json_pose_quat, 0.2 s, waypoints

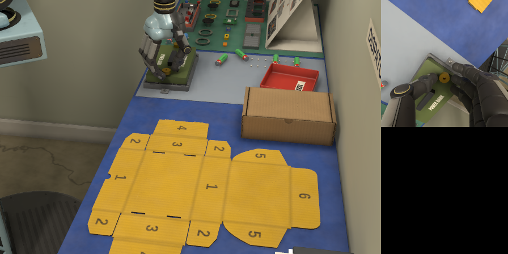R 513 -76 892, 0 1 -100, -100 0 0, 32, tips 0 -29 176, 30 25 178, 0 26 178, -30 26 178. Base. Camera 14 -1348 1610, 34 75 -57, 91 -41 0
{"arm": {"position": [0.513, -0.076, 0.892], "rotation": [0.002, -0.705, 0.709, 0.003], "gripper": 0.032, "thumb": [0.000, -0.029, 0.176], "index": [0.030, 0.025, 0.178], "middle": [0.000, 0.026, 0.178], "ring": [-0.030, 0.026, 0.178]}, "base": [0.000, 0.000, 0.000]}

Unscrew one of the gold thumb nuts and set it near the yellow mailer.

{"arm": {"position": [0.513, -0.076, 0.891], "rotation": [0.003, -0.539, 0.842, 0.002], "index": [0.030, 0.026, 0.178], "middle": [0.000, 0.027, 0.178]}}
